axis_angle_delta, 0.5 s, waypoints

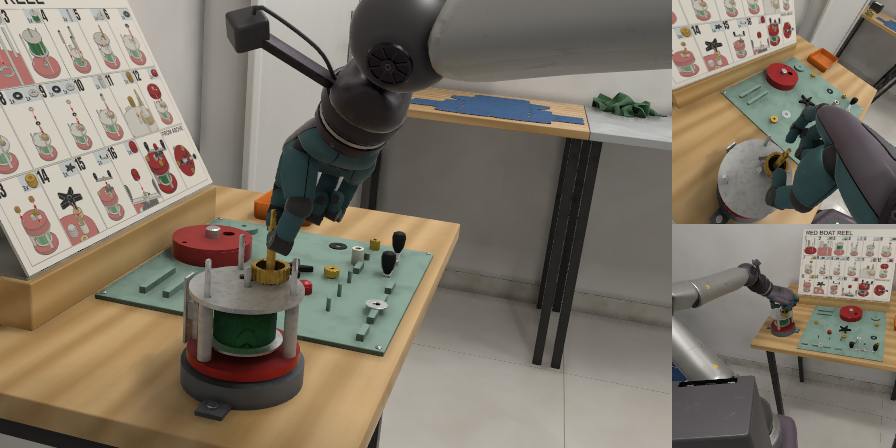R 576 -93 118, 31 0 -95, 2 -100 0, 21, tips 17 22 107, 17 72 108, 6 43 72, -10 41 65, -22 39 58. Base. Camera 588 554 339, -10 -95 -29, -99 8 8

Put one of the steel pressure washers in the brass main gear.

position: 0.5 -7.9 1.9; rotation: -0.05 -0.38 0.92 1.6; gripper: 2.1; thumb: 0.0 0.0 0.0; index: 0.0 0.0 0.0; middle: 0.0 0.0 0.2; ring: 0.0 0.0 0.0; little: 0.0 0.0 0.1
base: 0.0 0.0 0.0
